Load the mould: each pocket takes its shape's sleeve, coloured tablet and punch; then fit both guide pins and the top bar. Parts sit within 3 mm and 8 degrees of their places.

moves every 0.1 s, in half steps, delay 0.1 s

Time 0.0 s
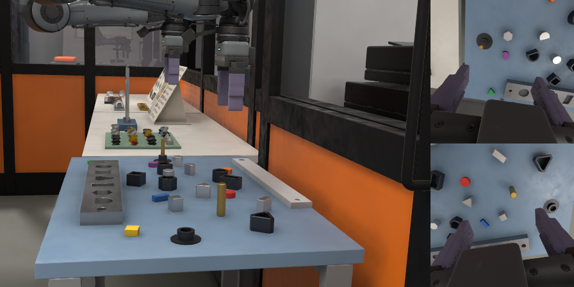C510 R508522525500600500520500402094e434464472 L468517637500600500520500402094e395473584

hold
R500504500 L500504500
R500516500e500516500 L500516500e500516500
R500530500e500534500 L500530500e500534500
R498542499e500542500 L498544499e500542500
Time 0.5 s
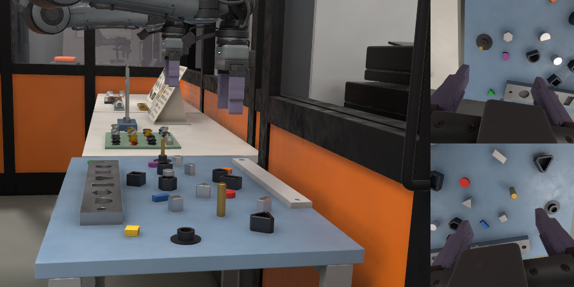C510 R508526525500600500520500402094e434468472 L468521637500600500520500402094e395476584

R500550500e500540500 L500550500e500540500
R502548501e500540500 L500546500e500540500
R500542500e500540500 L500542500e500540500
R500538500e500540500 L500540500e500540500
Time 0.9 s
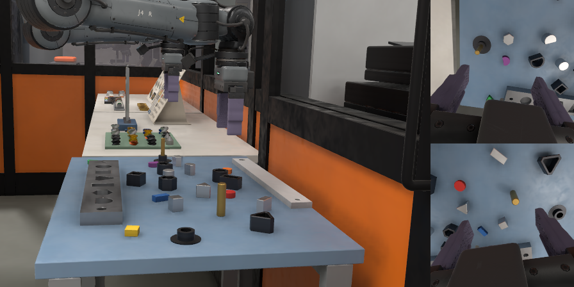C510 R508536525500600500520500402094e434477472 L468531637500600500520500402094e395485584

R500540500e500540500 L500540500e500540500
R500540500e500540500 L500538500e500540500
R500538500e500540500 L502538501e500540500
R500538500e500540500 L500538500e500540500
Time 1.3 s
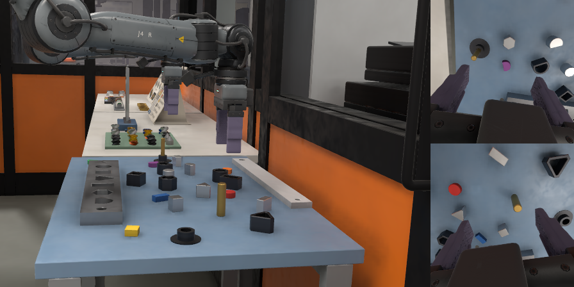C510 R508545525500600500520500402094e434486472 L468540637500600500520500402094e395494584

R500532500e500540500 L500530500e500540500
R500518500e500530500 L500518500e502530501
hold
hold
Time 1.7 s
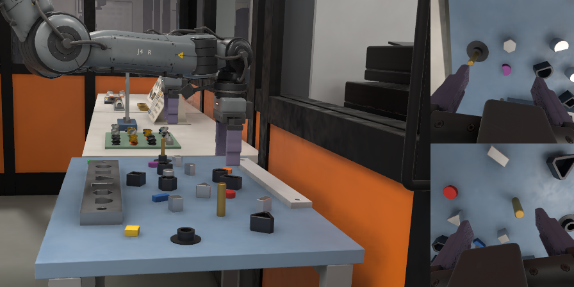C510 R508549525500600500520500402094e434492472 L468544637500600500520500402094e395500584

hold
hold
hold
R497488493 L501514498500500500464
R493478481500498500500 L505526492
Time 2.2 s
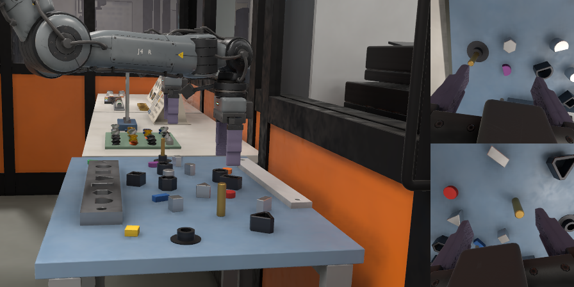C510 R508549525500600500520500402094e434492472 L468545637500600500520500402094e395500584

R486482452500492500500 L529518464
R476490424500488500500 L556504434
R470506404500484500500 L573496414
R466522394499482502500 L577494407
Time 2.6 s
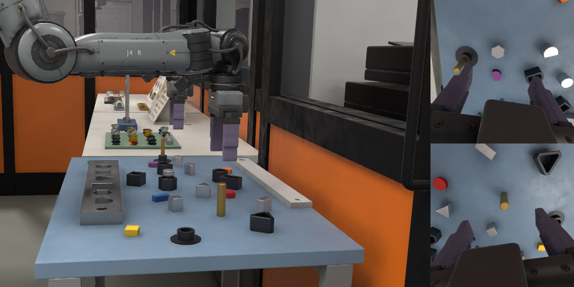C510 R504545513500600500527500404094e425499463 L476547626500600500520500402070e399500581

R464530390499482502500 L579492406
R464526390500484500500 L577498407
R464518390500484500500 L573528414
R465510389498482499500 L565558423
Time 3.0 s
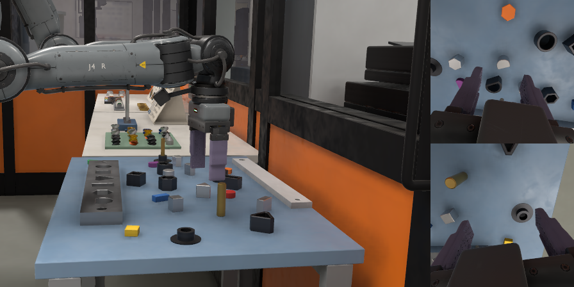C510 R495551489500600501540501408094e410504453 L494547606500600500520500402058e409496578

R464506388497482501500 L551576440
R463502389499482502500 L537580455
R464500390500482500500 L523564472
R464498390500482500500 L512540486
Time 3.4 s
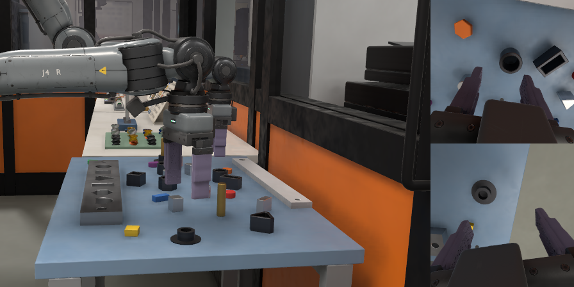C510 R487552464500600500552500415094e397505450 L504563593499600500520500402058e418492573

R463488392499484502500 L506520494
R465474396499484502500 L501506498
R472462408498486499500
R475460421498488499500
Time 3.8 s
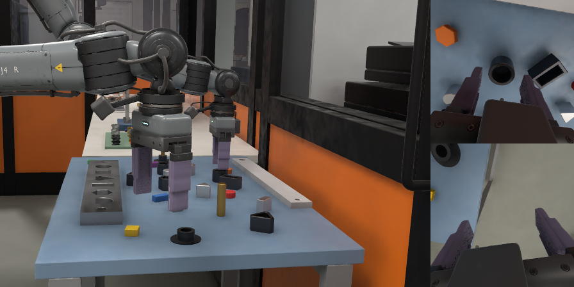C510 R479548440500600501563500422094e391504455 L505567592500600500520500402058e419491573

R482472443499490502500
R491486466
R497494486
R499498497500500500500
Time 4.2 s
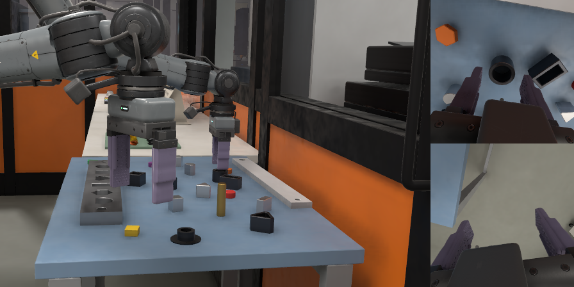C510 R476542429500600500567500426094e392504457 L505567592500600500520500402058e419491573

hold
hold
hold
hold
L500510500
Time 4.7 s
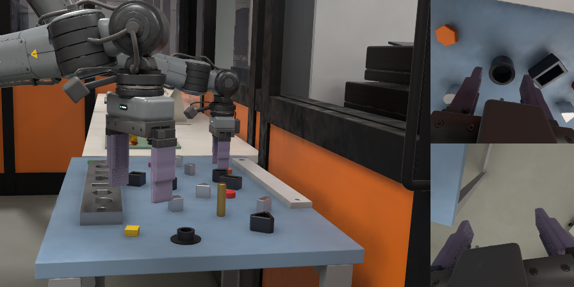C510 R476542429500600500567500426094e392504457 L505567592500600500520500402058e419491573

L502520501
L503524499
L501522498500500500472
L500514500
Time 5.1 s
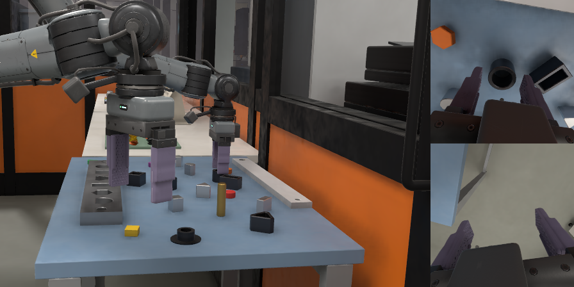C510 R476542429500600500567500426094e392504457 L505571592500600500520500402058e421490573

L499508502
hold
L500502500
hold
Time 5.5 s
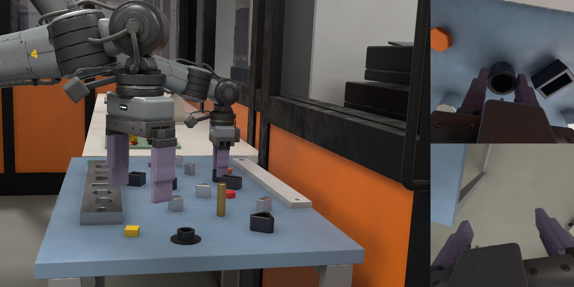C510 R476542429500600500567500426094e392504457 L505573592500600500520500402041e421490573

hold
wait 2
L498486499
L492472502
L463460505
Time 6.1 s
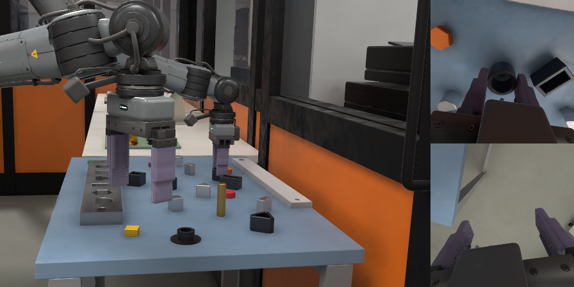C510 R476542429500600500567500426094e392504457 L504570592500600500520500402041e419491573

L428456503
L398468502
L385482504
L381492506
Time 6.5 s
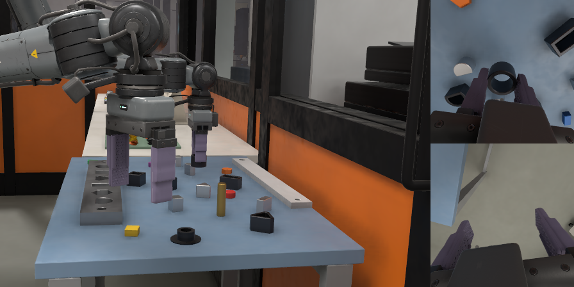C510 R476542429500600500567500426094e392504457 L484563593500600500520500402041e396501571

L380496505
L380498505
L379500506
L380502505
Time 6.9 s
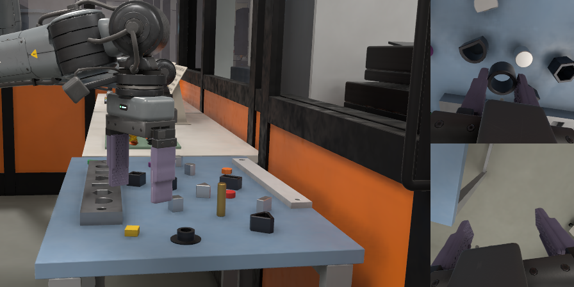C510 R476542429500600500567500426094e392504457 L457562595500600500520500402041e371505567

L382502504
L390504504
L403504506
L430504504
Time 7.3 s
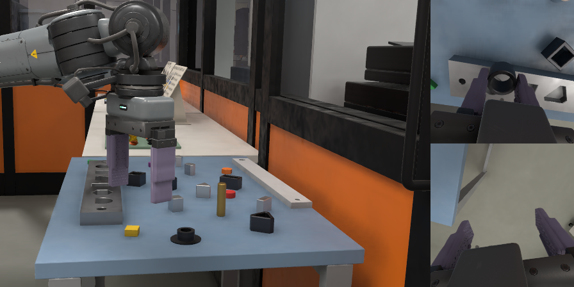C510 R476542429500600500567500426094e392504457 L433563596500600500520500402041e351501557

L458504501
L483502501
hold
hold
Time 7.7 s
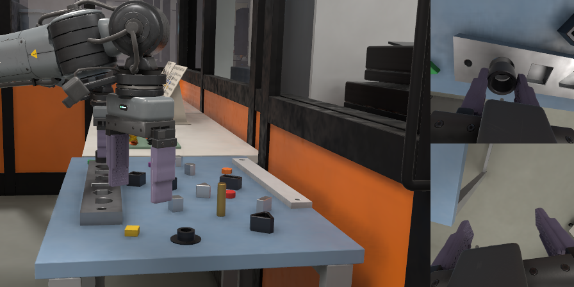C510 R476542429500600500567500426094e392504457 L427563596500600500520500402041e347500554

L502508501
L501518503
L500520500
L500518500
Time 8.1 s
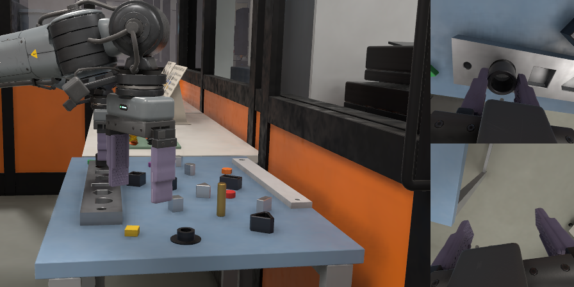C510 R476542429500600500567500426094e392504457 L427566596500600500520500402041e348500553

L502516501
L500516500500500500510
L500510500500500500507
L500504500
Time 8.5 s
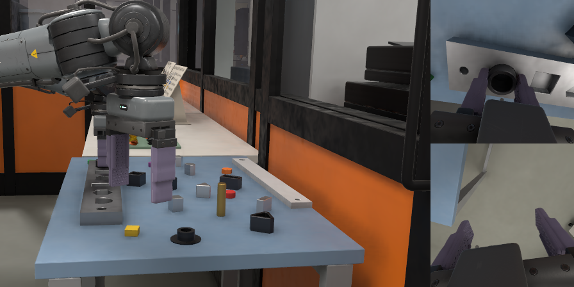C510 R476542429500600500567500426094e392504457 L427570596500600500520500402042e349500553

hold
hold
hold
hold
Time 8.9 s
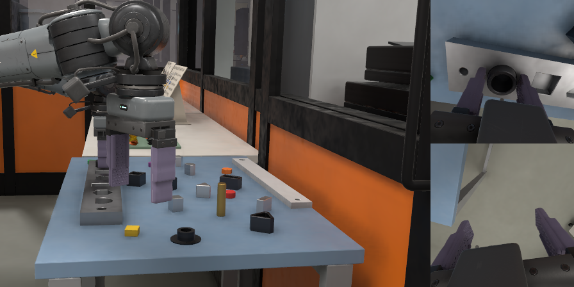C510 R476542429500600500567500426094e392504457 L427570596500600500520500402048e349500553

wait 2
L500482500
L503466502500504500500
L527470510500520500500
L554484516500540500504
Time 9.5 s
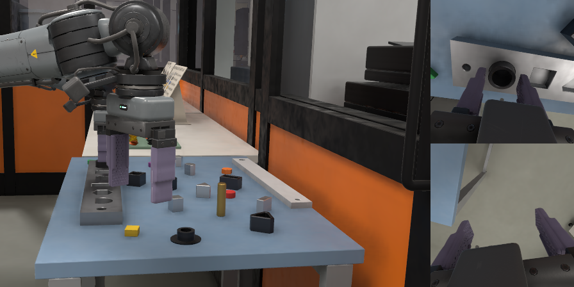C510 R475542429500600500567500426094e392504457 L429565597500600500513500401048e350501555

L577492522500556500500
L589496525500566500500
L592500527500570500500
L591502526500568500500
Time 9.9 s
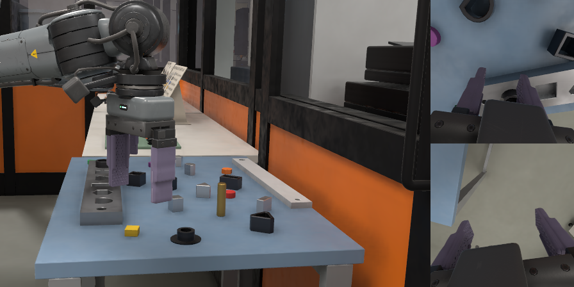C510 R476542429500600500567500426094e392504457 L448564602500600500466500406052e367504563

L585508524500564500500
L574512522498556499500
L554512516499540497500
L531510511501524498500
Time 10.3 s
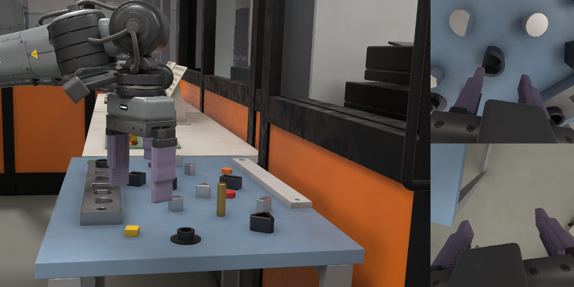C510 R476542429500600500567500426094e392504457 L464566607500600500430500428052e382504570

L512508503500512500500
hold
hold
hold
L498510499
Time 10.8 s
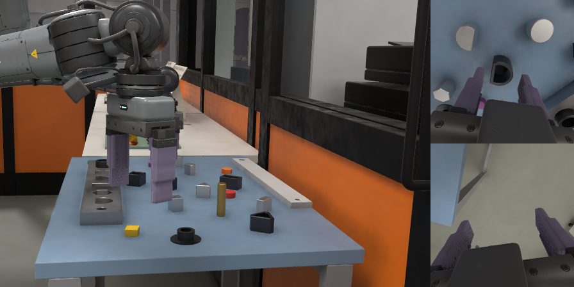C510 R476542429500600500567500426094e392504457 L466567607500600500427500432052e384504572

L498520499501498498500
L497522501
L499522502500500500472
L500516500
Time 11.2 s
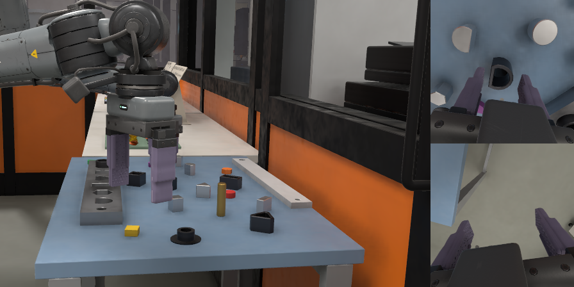C510 R476542429500600500567500426094e392504457 L466571607500600500427500432052e383504573

L501508498
hold
hold
hold
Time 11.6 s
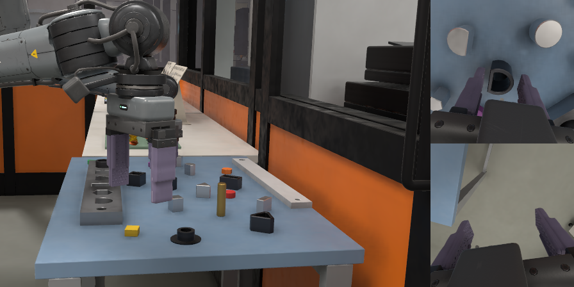C510 R476542429500600500567500426094e392504457 L466573607500600500427500432037e383504573

hold
hold
hold
L500486500
L499472494500496500500
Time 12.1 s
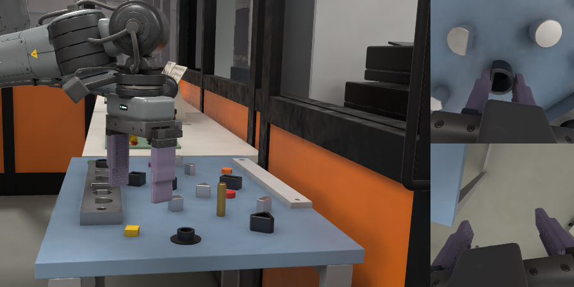C510 R476542429500600500567500426094e392504457 L466572607500600500427500432034e383504573

L496460476500480500500
L491454456500462500500
L486464434500448500500
L483480420499438502500
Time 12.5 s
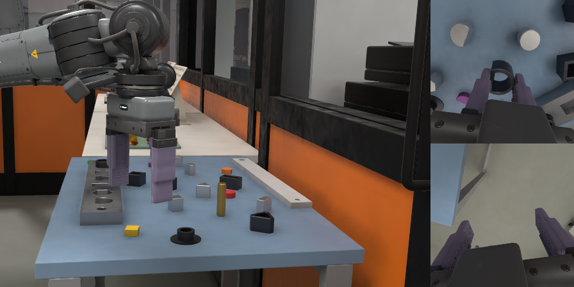C510 R476542429500600500567500426094e392504457 L464563598501600500448501415034e378505568

L481492416499432502500
L481498416500430500500
L481500416500432500500
L481500416500432500500
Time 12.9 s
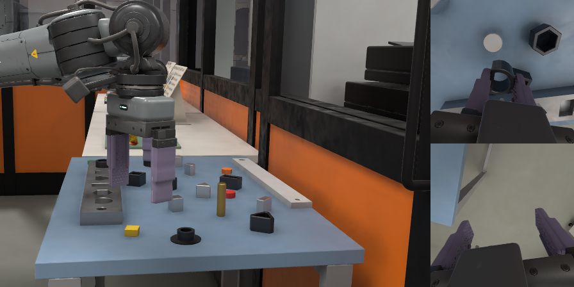C510 R476542429500600500567500426094e392504457 L459562579500600501498501400034e369505567

L483500417498430499500
L483498417498430499500
L482498414499432502500
L482500414499432502500
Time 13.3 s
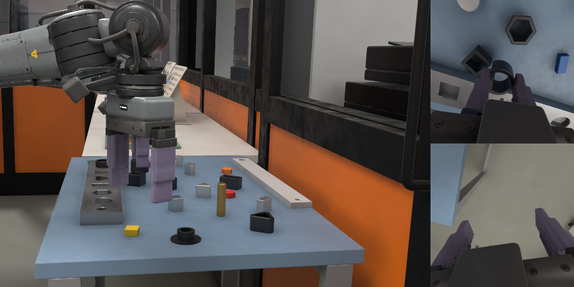C510 R476542429500600500567500426094e392504457 L455562560500600501549500413034e367504571

L483500417498432499500
L481500416500432500500e525500514
L481498416500430500500e535500509
L483500417500430500500e536500500
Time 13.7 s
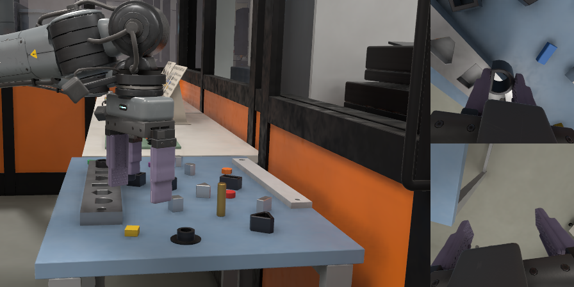C510 R476542429500600500567500426094e392504457 L451562541500600500587500451034e372504573

L483502417500432500500e537502488
L481502416499432502500e536502481
L484502422497438501500e534500474
L487502432500446500500e530500469
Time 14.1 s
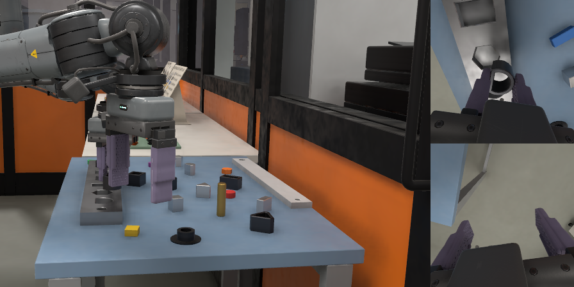C510 R476542429500600500567500426094e392504457 L447563523500600500600500500034e379505569

L490502453500462500500e521498475
L494502472500476500500e509500482
L496500488e503500492
L499498497500498500500e501500498
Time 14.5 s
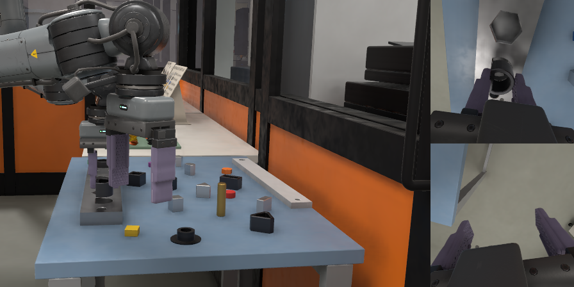C510 R476542429500600500567500426094e392504457 L445563515500600500598500520034e382504566

hold
L500500500
L500502500
L500508500
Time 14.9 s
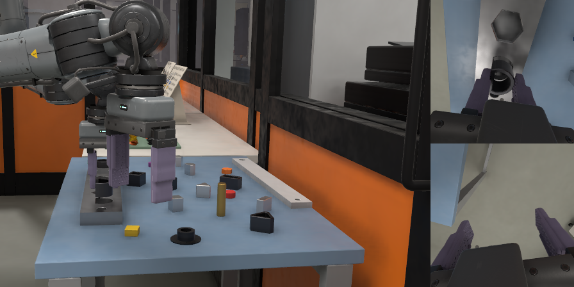C510 R476542429500600500567500426094e392504457 L445564515500600500598500520034e382504565

L500514500
L501518498
L500518500
L500518500
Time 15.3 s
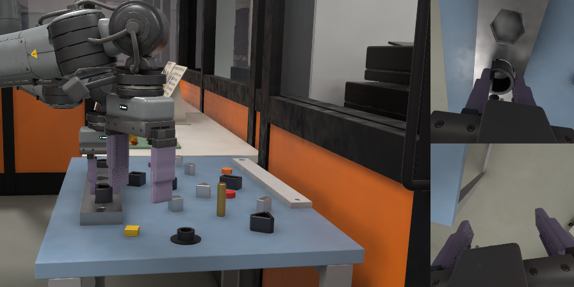C510 R476542429500600500567500426094e392504457 L445567515500600500598500520034e379504561

L500520500500500500510
L500512500500498500508
hold
L500500500500500500500
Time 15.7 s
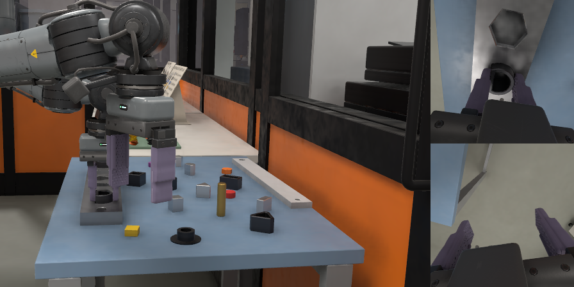C510 R476542429500600500567500426094e392504457 L445570515500600500598500521034e376504558

hold
hold
hold
hold
L500470500
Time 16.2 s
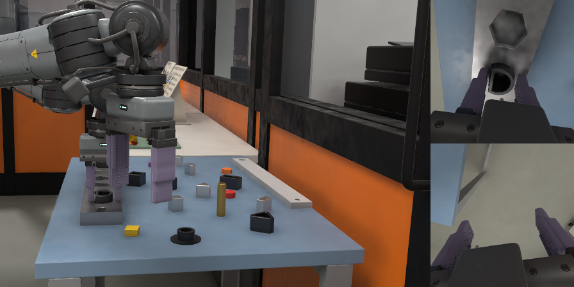C510 R476542429500600500567500426094e392504457 L445570515500600500598500521042e376504558

L505446503500502500500
L527458518500514500500
L548482529500528500503
L567492539499540502500
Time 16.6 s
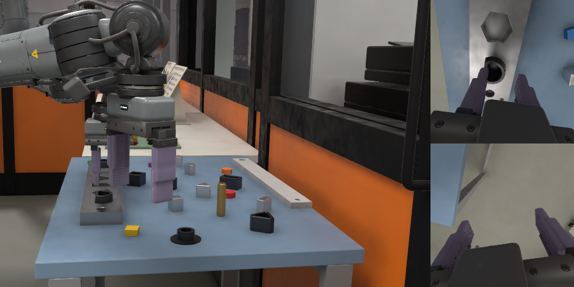C510 R476542429500600500567500426094e392504457 L451562519500600500600500510042e384504566

L582496549500548500500
L589496554500552500500
L589498554500552500500
L589500554501550498500
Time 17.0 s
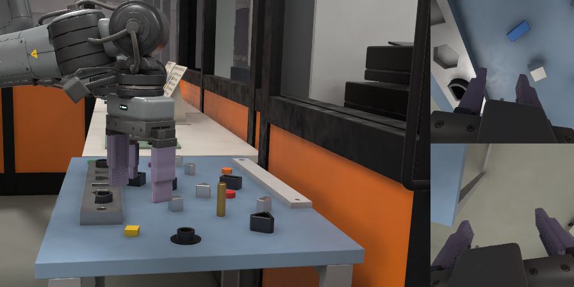C510 R476542429500600500567500426094e392504457 L470561530499600500596501471045e391503561

L587500553501550498500
L587500553498552499500
L589502554498552499500
L588506555501550498500
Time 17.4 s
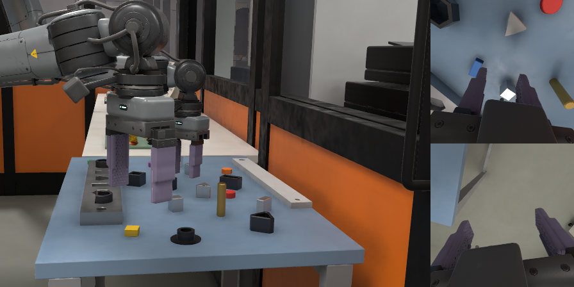C510 R476542429500600500567500426094e392504457 L490562542499600500577500436045e403499557

L586510554501548498500
L577516546501544498500
L566520538501538498500
L546520528500526500500
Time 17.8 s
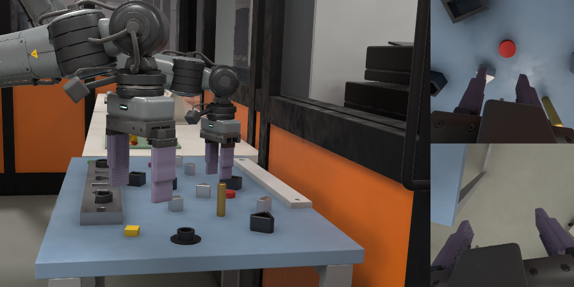C510 R476542429500600500567500426094e392504457 L507565552499600500551501414045e419491558

L527514518498514499500
L510508507499506497500
hold
hold
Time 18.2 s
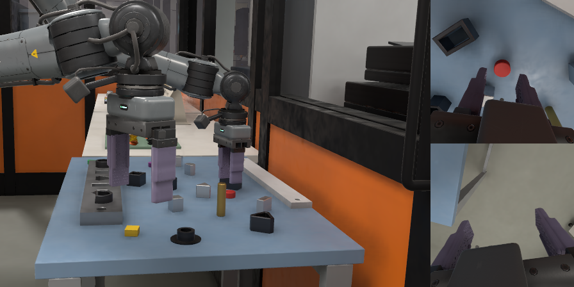C510 R476542429500600500567500426094e392504457 L510567554500600500545500411045e423488559

L502500501
hold
L500502500
L500514500
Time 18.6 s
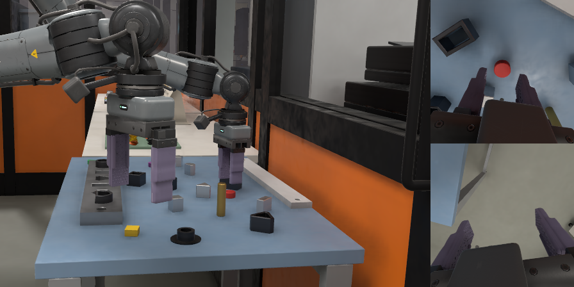C510 R476542429500600500567500426094e392504457 L510567554500600500545500411045e423488559

L501526498
L501530498
L500530500500502500472
L499522502
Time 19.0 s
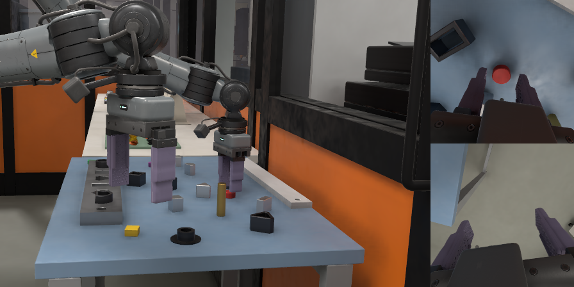C510 R476542429500600500567500426094e392504457 L510574554500600500545500410045e427486559

L502512501
hold
hold
hold
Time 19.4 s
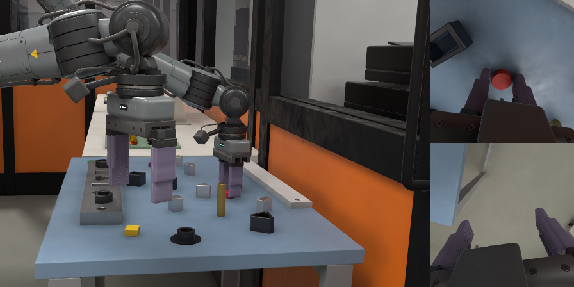C510 R476542429500600500567500426094e392504457 L511575554500600500544500410028e428485559

hold
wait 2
L499486502
L492470504
L470458516
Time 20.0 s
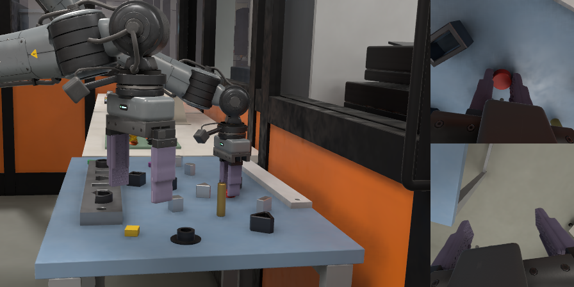C510 R476542429500600500567500426094e392504457 L511573554500600500544500410027e425487559

L444452528
L417460539
L399472548
L391486553501498503500
